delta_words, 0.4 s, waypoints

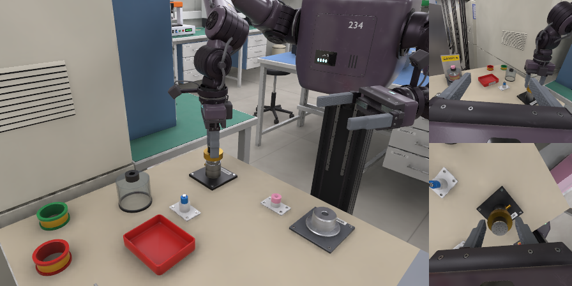R -2 349 691, 1 100 0, -13 0 99, 55. L 234 205 556, -99 7 -15, -15 0 99, 110. Base. Camera 437, 0 44 90, 100 -1 0

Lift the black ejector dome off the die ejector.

R up 4 tipaway 0 close 40 L right 0 B500500500
